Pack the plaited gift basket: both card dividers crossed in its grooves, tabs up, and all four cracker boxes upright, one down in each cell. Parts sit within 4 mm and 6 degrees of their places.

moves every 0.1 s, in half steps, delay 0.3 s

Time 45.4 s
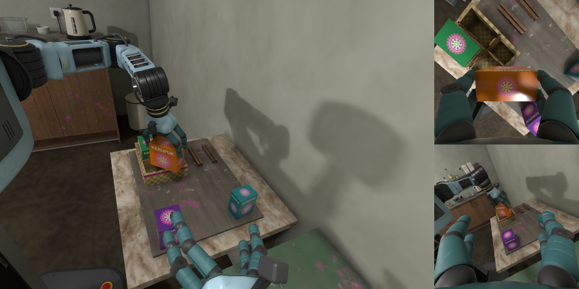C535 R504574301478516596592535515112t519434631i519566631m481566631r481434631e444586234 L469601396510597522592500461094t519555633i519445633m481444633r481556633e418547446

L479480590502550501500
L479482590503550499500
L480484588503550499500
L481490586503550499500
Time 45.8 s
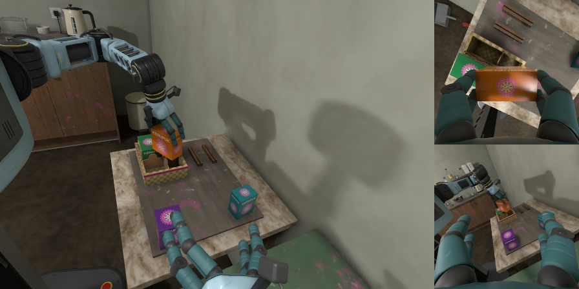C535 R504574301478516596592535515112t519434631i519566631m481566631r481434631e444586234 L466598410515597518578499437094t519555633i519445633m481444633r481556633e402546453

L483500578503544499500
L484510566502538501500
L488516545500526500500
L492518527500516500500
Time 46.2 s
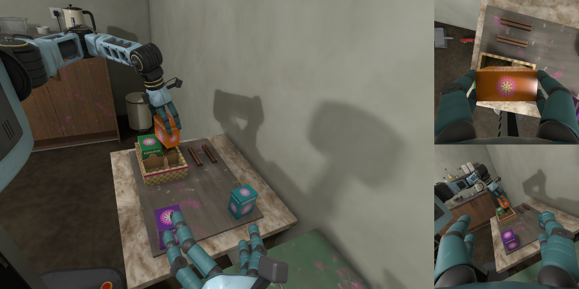C535 R504574301478516596592535515112t519434631i519566631m481566631r481434631e444586235 L463595424520597514558500419094t519555633i519445633m481444633r481556633e386546455

L495516511
hold
L498504499
hold
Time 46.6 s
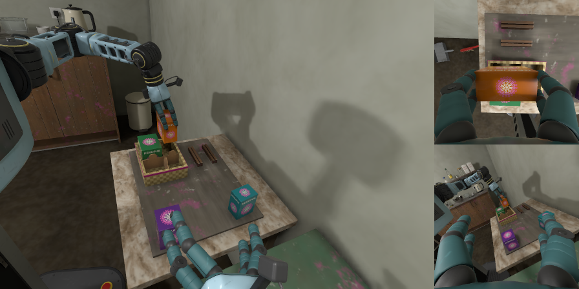C535 R504574301478516596592535515112t519434631i519566631m481566631r481434631e444586235 L462598433522597510543500410094t519555633i519445633m481444633r481556633e378546455

hold
hold
L498498499
hold
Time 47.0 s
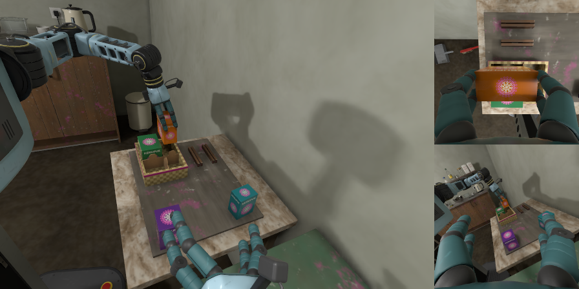C535 R504574301478516596592535515112t519434631i519566631m481566631r481434631e444586235 L461599433522597510542500409094t519555633i519445633m481444633r481556633e377546454

L499498497
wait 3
L499514497
L499534497500502500500
L499560497
L499578497
L499588497
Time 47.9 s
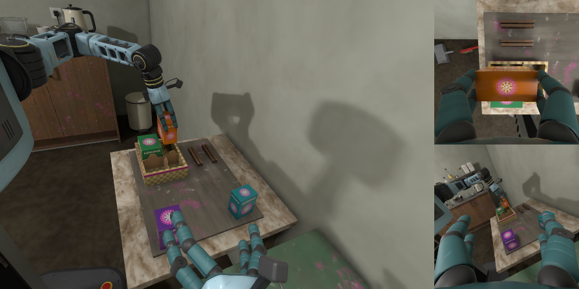C535 R504574301478516596592535515112t519434631i519566631m481566631r481434631e444586235 L462600433522597510542500409094t519555633i519445633m481444633r481556633e378546454

L498588499
L496578498
L496564498
L496544498
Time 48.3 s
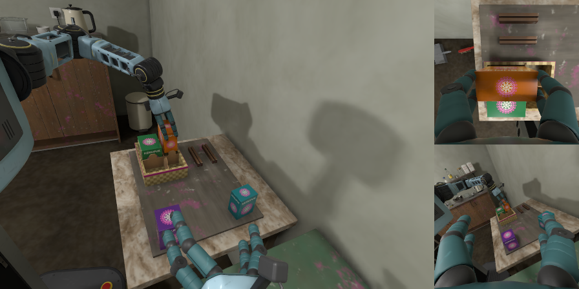C535 R504574301478516596592535515112t519434631i519566631m481566631r481434631e444586235 L462610433521597510542500409094t519555633i519445633m481444633r481556633e379547455

L498526499
hold
L498504499
hold
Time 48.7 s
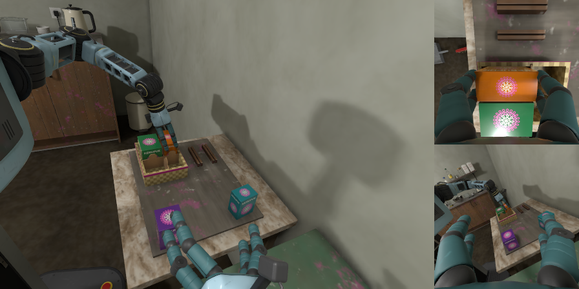C535 R504574301478516596592535515112t519434631i519566631m481566631r481434631e444586235 L462622433522597510542500409094t519555633i519445633m481444633r481556633e381548455

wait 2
Lt500491501i500515502m500516502r500484502
Lt500497500i500505501m500505501r500495501
Lt500501500i500499500m500499500r500501500
Lt500503500i500497500m500497500r500503500
Lt500503501i500497501m500497501r500503501
hold
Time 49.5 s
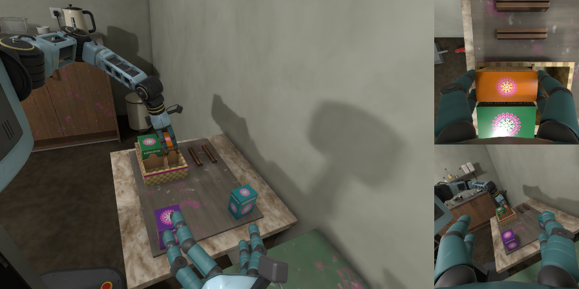C535 R504574301478516596592535515112t519434631i519566631m481566631r481434631e444586235 L462623433522597510542500409095t519556632i519444633m481443632r481557632e382548455

hold
Li500501500
L498498499
L498484499m500502501r500498501
L500468496
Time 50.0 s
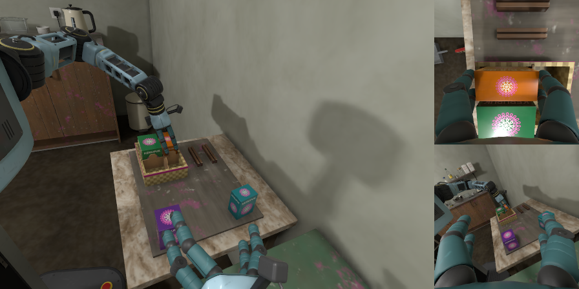C535 R504574301478516596592535515112t519434631i519566631m481566631r481434631e444586235 L462623433522597510542500409103t519559633i519440634m481438633r481562633e382548455

L513446486501500498500
L530434470501498498500t500502499i500498499m500499499r500500499
L556446447502496496500t500503499i500497499m500497499r500502499
L579468427502494496500t500503499i500496499
L596488410503494495500t500503499i500496499m500497499r500503499
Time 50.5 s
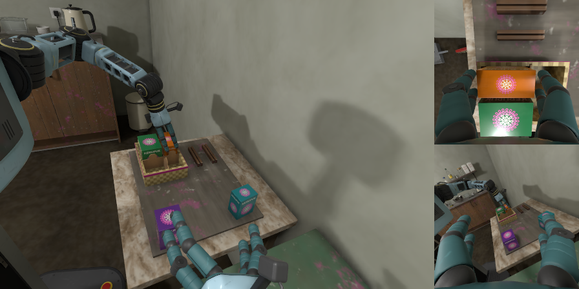C535 R504574301478516596592535515112t519434631i519566631m481566631r481434631e444586235 L462619432522597510542500409101t519559633i519441634m481440634r481560634e381548455

L602498402503494495500t500497498i500502498m500502498r500498498e642514472
L603500400503494493500t500491499i500508499m500509499r500492499e644514458
L603500400503494493500t500490499i500509499r500491499
L604500401503494493500t500489500i500510499m500510499r500490499
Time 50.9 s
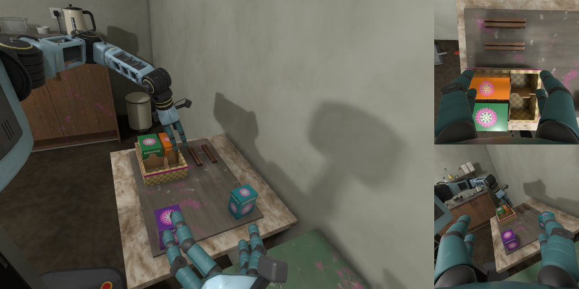C535 R504574301478516596592535515112t519434631i519566631m481566631r481434631e444586235 L473613423523597512544500410108t519562632i519438633m481437633r481562633e394550454

L605500399503494493500t500488500i500510499m500510499r500490499
L605500399503494493500t500489500i500511500m500510500r500490500
L605500399503494493500t500496500i500510500m500511500r500490500
L605502399504494491500t500496500i500505500m500505500r500495500
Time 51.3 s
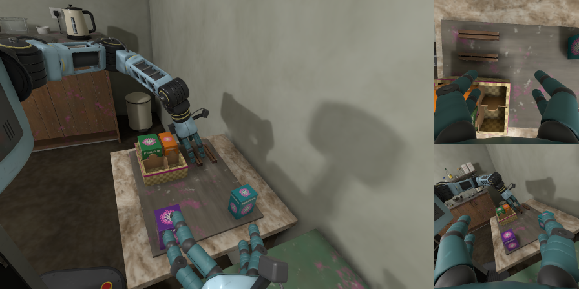C535 R504574301478516596592535515112t519434631i519566631m481566631r481434631e444586234 L490613408525596514547501412089t519552631i519447631m481446632r481553632e416552447

L605502399502494490500t500498500i500504500m500504500r500496500
L604502401502494490500t500496500i500504500m500503500r500497500
L601500404502494492500t500492499i500512499m500511499r500489499
L591500415503496493500t500498500i500504500m500504500r500496500
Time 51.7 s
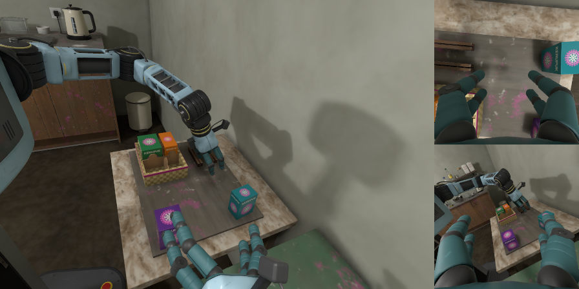C535 R504574301478516596592535515112t519434631i519566631m481566631r481434631e444586234 L507614392527595517550501414069t519542631i519458631m481457631r481543631e434554433

L576500428503496493500t500502500i500498500m500499500r500501500
L555500449
L536500466501498494500
L519498483
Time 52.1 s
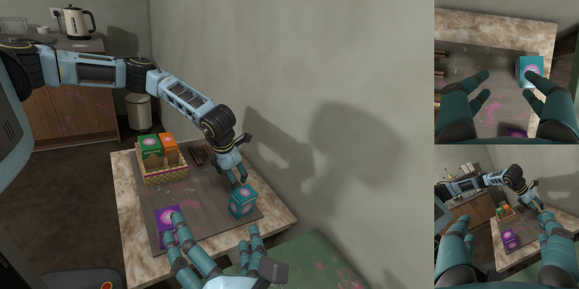C535 R504574301478516596592535515112t519434631i519566631m481566631r481434631e444586234 L523614377529594519553501415055t519536631i519465631m481464631r481536631e447555414

L511498492
hold
hold
hold
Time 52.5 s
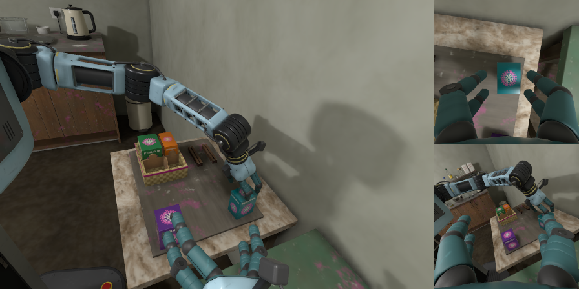C535 R504574300478516596592535515112t519434631i519566631m481566631r481434631e444586234 L530614370530593521555501416063t519540631i519460631m481460631r481540631e451555403

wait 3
L496500503
L496500505
hold
hold
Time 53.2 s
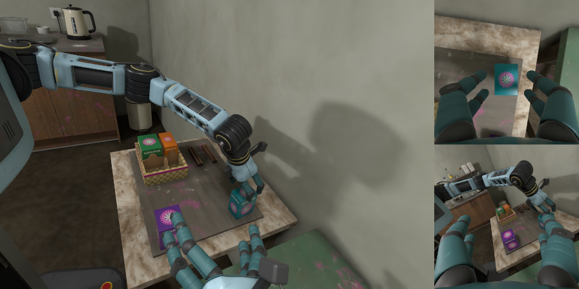C535 R504574301478516596592535515112t519434631i519566631m481566631r481434631e444586234 L531614369531593520555500416063t519540631i519460631m481460631r481540631e451555402

hold
hold
L499512502
L499528502
L499546502
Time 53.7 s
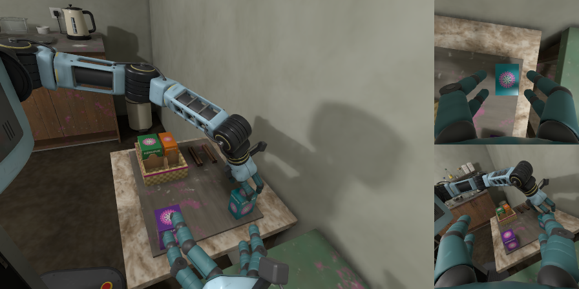C535 R504574301478516596592535515112t519434631i519566631m481566631r481434631e444586234 L531615370531593520554500416063t519540631i519460631m481460631r481540631e451555403

L497556501
L496550503
L497536501
L496522503
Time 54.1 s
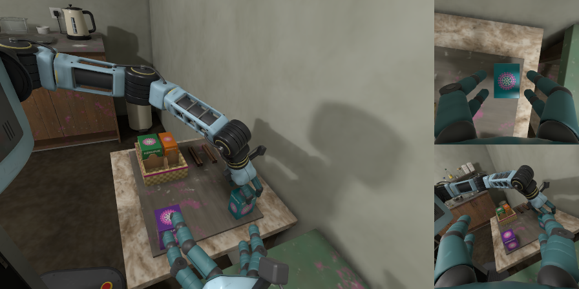C535 R504574301478516596592535515112t519434631i519566631m481566631r481434631e444586234 L531619370531593521555500416063t519540631i519460631m481460631r481540631e451557402

hold
hold
Lt500494500i500506500m500506500r500494500
Lt500488500i500512500m500512500r500488500
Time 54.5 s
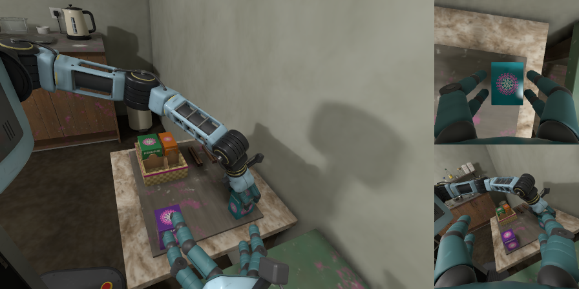C535 R504574301478516596592535515112t519434631i519566631m481566631r481434631e444586234 L531625370531593521555500416063t519540631i519460631m481460631r481540631e451560400

L497498501t500488500i500512500m500512500r500488500
Lt500496499i500506499m500506499r500494499
Lt500492498i500514497m500513497r500487497
Lt500486496i500523494m500522494r500479494
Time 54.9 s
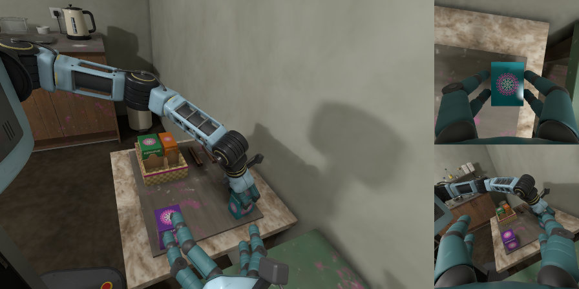C535 R504574300478516596592535515112t519434631i519566631m481566631r481434631e444586234 L531626370531593521554500416049t519532631i519467631m481467631r481533631e451560400

Lt500485497i500524494m500523494r500477494
Lt500486497
Li500522494
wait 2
L491484505500496500500
L485470508500492500500
L468462520500480500500
L453462533500470500500
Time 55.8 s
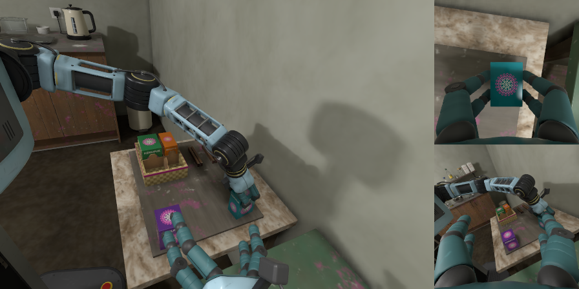C535 R504574301478516596592535515112t519434631i519566631m481566631r481434631e444586234 L531625370531593521555500416043t519529630i519470631m481470631r481530631e451560400

L438468542500458500500
L430470549500452500500
L427470552500448500500
L424470553499446502500
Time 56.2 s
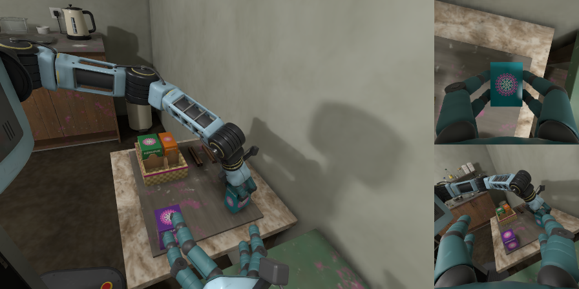C535 R504574300478516596592535515112t519434631i519566631m481566631r481434631e444586234 L527620373529593524563500422043t519529630i519470631m481470631r481530631e450558405

L423470554499446502500
L423472554501446503500
L423472554501446503500
L423472554501446503500
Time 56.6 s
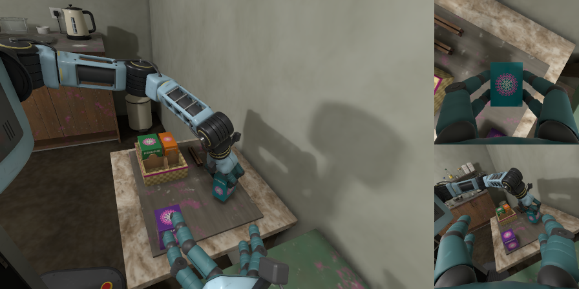C535 R504574301478516596592535515112t519434631i519566631m481566631r481434631e444586234 L516616381523593530582499442043t519529630i519470631m481470631r481530631e447556414

L423470554501446503500
L421472554501446503500
L421472554501446503500e468486545
L421472554499446502500e468470544
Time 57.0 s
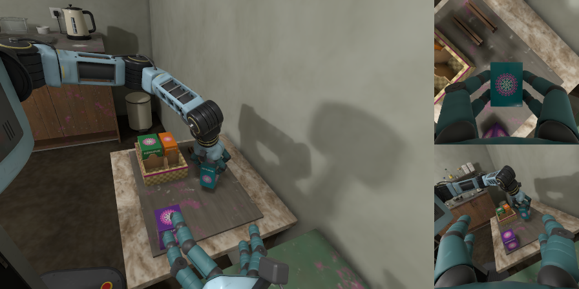C535 R504574301478516596592535515112t519434631i519566631m481566631r481434631e444586234 L504611389513593535595499468043t519529630i519470631m481470631r481530631e442555422

L423470554501446503500e466462544
L423470554499444502500e461460546
L423470554501444503500e460460543
L424472553501446503500e455466543
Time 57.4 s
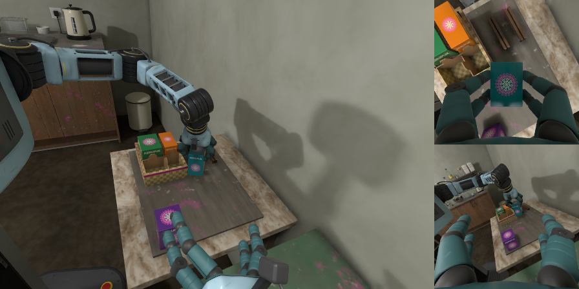C535 R504574301478516596592535515112t519434631i519566631m481566631r481434631e444586234 L492607397503593537600499495043t519529630i519470631m481470631r481530631e437553430

L431474547501452503500e458474538
Re501496503 L441478541499458502500e461476530
L454484531499468502500e469482523
L467488522499476502500e481482513
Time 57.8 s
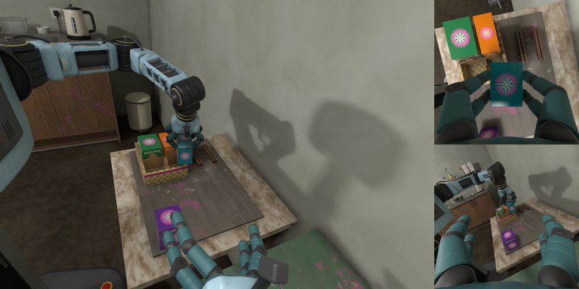C535 R504574301478516596592535515112t519434631i519566631m481566631r481434631e444586234 L480603406492593537597499524043t519529630i519470631m481470631r481530631e430547438

L481492513
hold
hold
L496498500
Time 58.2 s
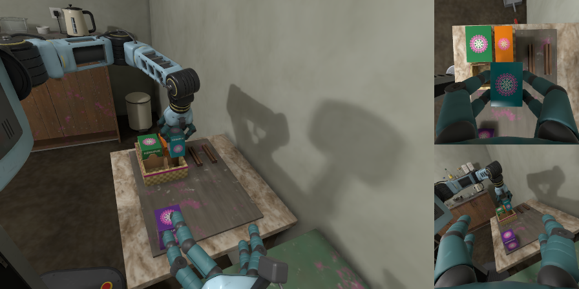C535 R504574301478516596592535515112t519434631i519566631m481566631r481434631e444585235 L473600410485593534592500540043t519529630i519470631m481470631r481530631e424544442

hold
hold
hold
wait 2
L498498499
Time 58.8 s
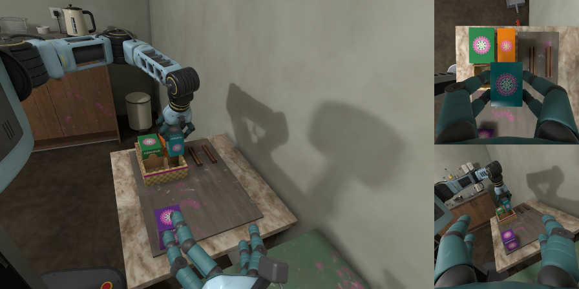C535 R504574301478516596592535515112t519434631i519566631m481566631r481434631e444586234 L473600411484593534591500542043t519529630i519470631m481470631r481530631e424543443

L499498497
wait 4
L497512501
L496526500
L496548500
L497564501
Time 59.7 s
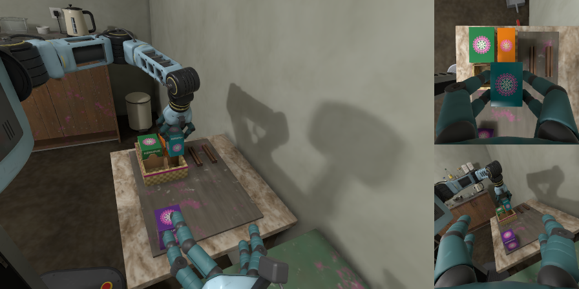C535 R504574301478516596592535515112t519434631i519566631m481566631r481434631e444586234 L473600411484593534591500542043t519529630i519470631m481470631r481530631e424543443

L497576501
L499578502
L499576502
L499570502501500498500
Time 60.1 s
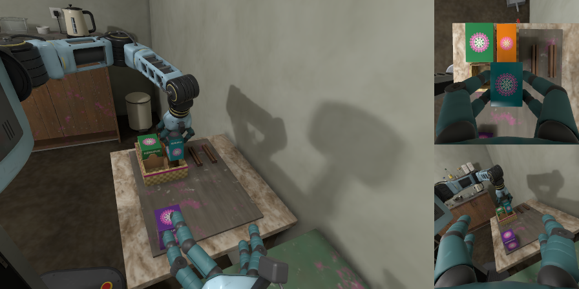C535 R504574301478516596592535515112t519434631i519566631m481566631r481434631e444586234 L473606411484593534591500542043t519529630i519470631m481470631r481530631e424545442

L500558500
L500544500
L498528499
L498516499
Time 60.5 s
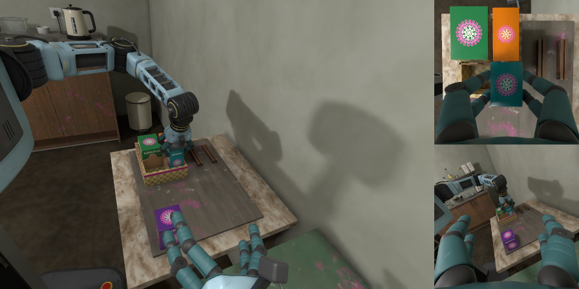C535 R504574301478516596592535515112t519434631i519566631m481566631r481434631e444586234 L473618411484593534591500542043t519529630i519470631m481470631r481530631e425550442

hold
L497504501
hold
hold
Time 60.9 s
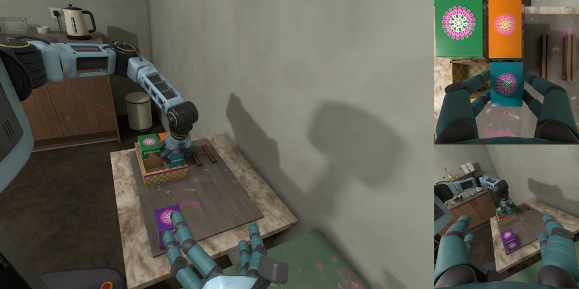C535 R504574301478516596592535515112t519434631i519566631m481566631r481434631e444586234 L473624411484593534591500542043t519529630i519470631m481470631r481530631e426552441

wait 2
Lt500492499i500514497m500513497r500487497
Lt500499500i500502500m500502500r500498500
Lt500502500i500498500m500498500r500502500
Lt500503500i500496500m500496500r500503500
Lt500506500i500494500m500493500r500506500
Lt500506500i500494500m500493500r500506500
Li500496500m500496500r500504500
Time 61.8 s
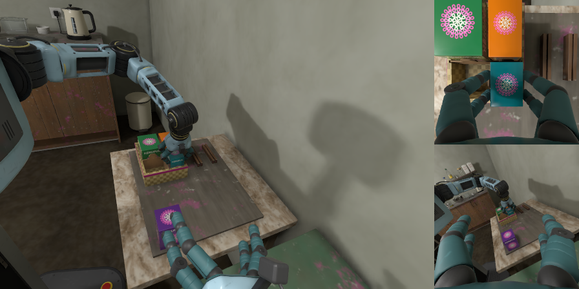C535 R504574301478516596592535515112t519434631i519566631m481566631r481434631e444586234 L473624411484593534591500542048t519532631i519468631m481468631r481532631e426552441

Lt500502500
L498494499
L498480499
L498460495
L499438484498500499500
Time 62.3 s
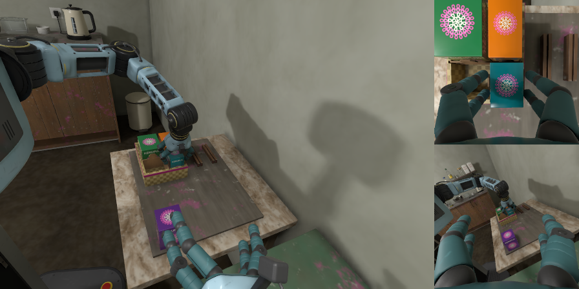C535 R504574301478516596592535515112t519434631i519566631m481566631r481434631e444586234 L473625411485593534591500542059t519538631i519463631m481463631r481537631e426552441

L501430461495500497500t500509500i500490500m500490500r500510500
L505446425489500495500t500511500i500488500m500488500r500512500e527480480
L509470393483502494500i500490500m500490500r500510500e539488470
L512490373479502492500
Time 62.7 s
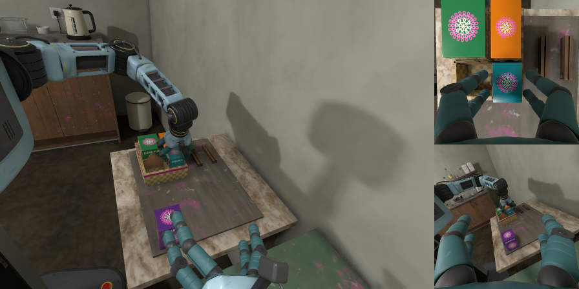C535 R504574301478516596592535515112t519434631i519566631m481566631r481434631e444586234 L473620410485593534591500542059t519538631i519463631m481463631r481537631e426550441

L511500364477502492500
L511504361477502492500
L509506360477502492500
L509506360477502492500
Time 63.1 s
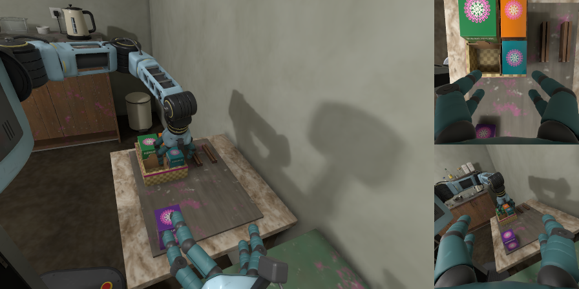C535 R504574301478516596592535515112t519434631i519566631m481566631r481434631e444586234 L474613396488595528591500541080t519548631i519452631m481452631r481548631e430548437

L509506360477502489500
L509506360477502489500
L509506369478502490500
L508506384479502492500
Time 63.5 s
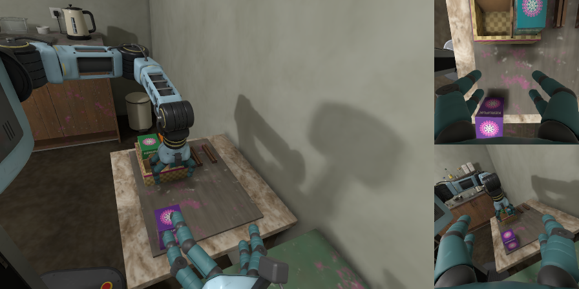C535 R504574301478516596592535515112t519434631i519566631m481566631r481434631e444586234 L477614375493598517592500540081t519549631i519451631m481451631r481549631e439550429

L506504408483502494500
L502504435487502494500
L502502459
L500502478495500497500
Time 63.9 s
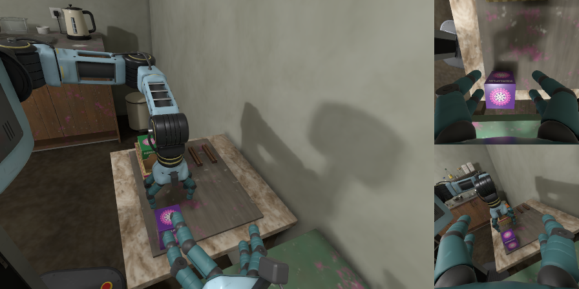C535 R504574301478516596592535515112t519434631i519566631m481566631r481434631e444586234 L478615354497600506592500539081t519549631i519451631m481451631r481549631e445553418

L499500488496500498500
hold
hold
hold
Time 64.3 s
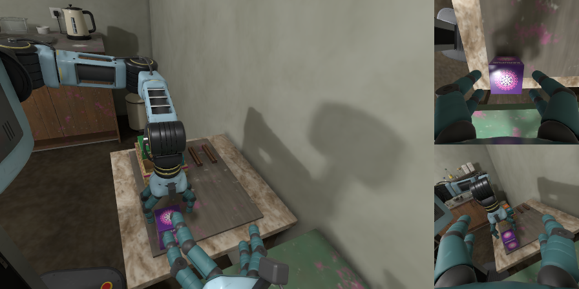C535 R504574300478516596592535515112t519434631i519566631m481566631r481434631e444586234 L479616345500600501592500538081t519549631i519451631m481451631r481549631e447554414

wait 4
L498500504
hold
hold
hold
L497508501
L498518499
L498530499
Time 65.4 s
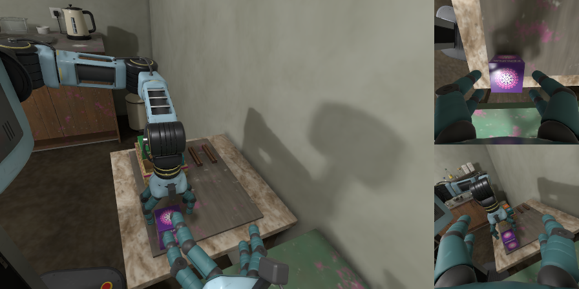C535 R504574301478516596592535515112t519434631i519566631m481566631r481434631e444586234 L479616344500600500592500538081t519549631i519451631m481451631r481549631e447555414

L500536500
L499532502
L497524501
hold
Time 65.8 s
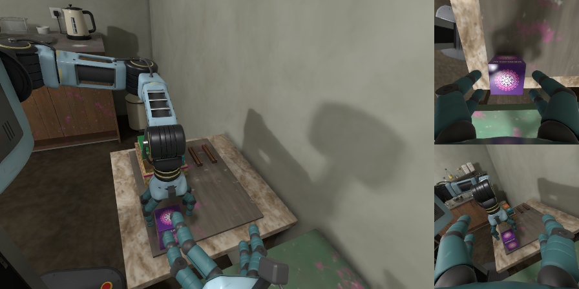C535 R504574301478516596592535515112t519434631i519566631m481566631r481434631e444586234 L479618344500600501592500538081t519549631i519451631m481451631r481549631e447556413

hold
hold
Lt500493500i500506500m500506500r500494500
Lt500487500i500512500m500512500r500488500
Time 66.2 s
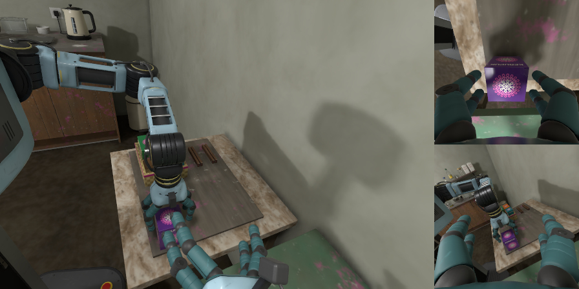C535 R504574301478516596592535515112t519434631i519566631m481566631r481434631e444586234 L479623344500600501592500538081t519549631i519451631m481451631r481549631e447558413

Lt500493500i500506500m500506500r500494500
Lt500495500i500508500m500508500r500492500
Lt500491500i500515499m500515499r500486499
Lt500485499i500524497m500524497r500477497
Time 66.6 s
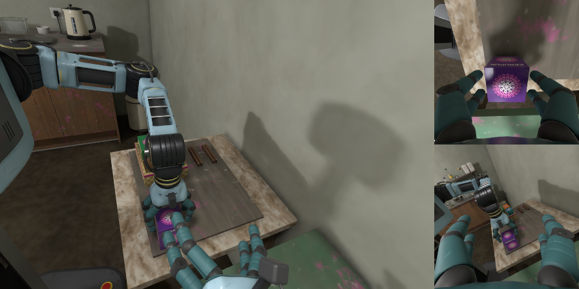C535 R504574300478516596592535515112t519434631i519566631m481566631r481434631e444586234 L479623344500600500592500538071t519543631i519456631m481456631r481544631e447558413

Lt500485498i500524496r500477496
hold
Lr500479497
Lt500487498i500521497m500521497r500480497
Lt500488498i500520497m500520497r500481497
Lm500519497r500482497
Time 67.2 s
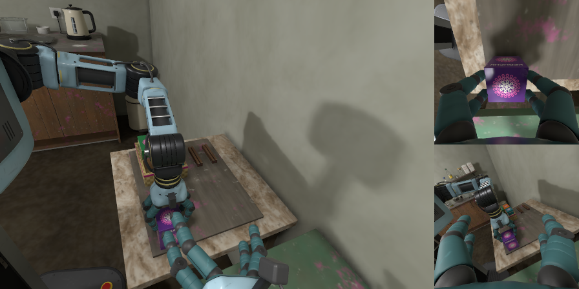C535 R504574301478516596592535515112t519434631i519566631m481566631r481434631e444586234 L479623344500600500592500538061t519538631i519461631m481461631r481538631e447558413

Lt500489499i500519498r500482498
L498496504m500518498r500483498
L496484509i500518498
L491470518
L481460544
L469454574500498500500i500519497m500519497r500482497e467468569
L457452604e447466592
L451452621
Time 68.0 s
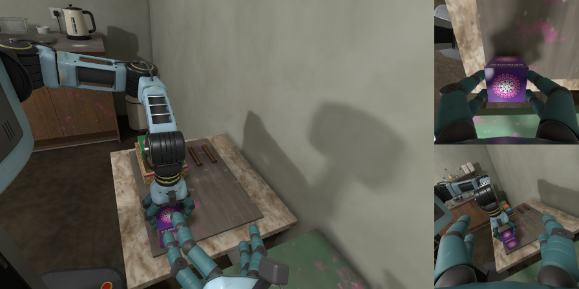C535 R505574300478516596592535515112t519434631i519566631m481566631r481434631e444586234 L479621345500600500592500538061t519538631i519461631m481461631r481538631e447557414

L447452630500498500500
L446452632501496503500
L445452634
L446452634
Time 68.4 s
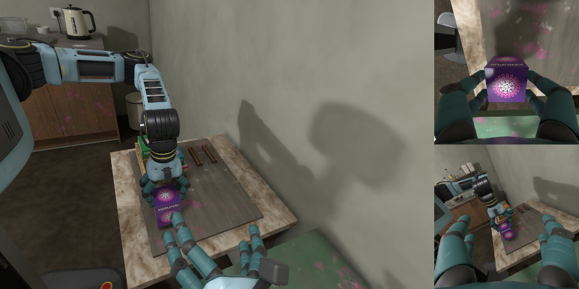C535 R504574300478516596592535515112t519434631i519566631m481566631r481434631e444586234 L474614358501600500592499539061t519538631i519461631m481461631r481539631e440552427

L445452634502498501500
L445452629
L451458618502498501500
L456462601
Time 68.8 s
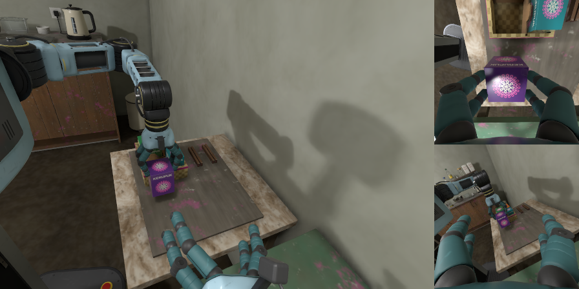C535 R504574301478516596592535515112t519434631i519566631m481566631r481434631e444586234 L466607379501600500591500541061t519538631i519461631m481461631r481539631e423549443

L468472576501498503500
L478480551
L487488532
hold
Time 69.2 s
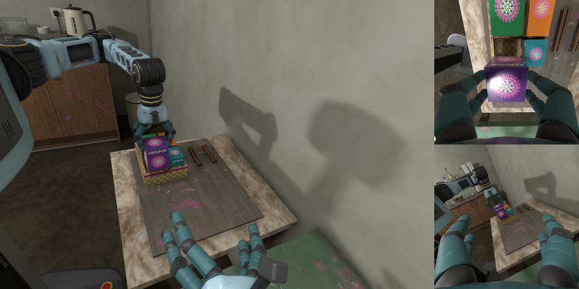C535 R504574301478516596592535515112t519434631i519566631m481566631r481434631e444586235 L459600398501600500591499542061t519538631i519461631m481461631r481539631e404546452

hold
L496498503
hold
hold
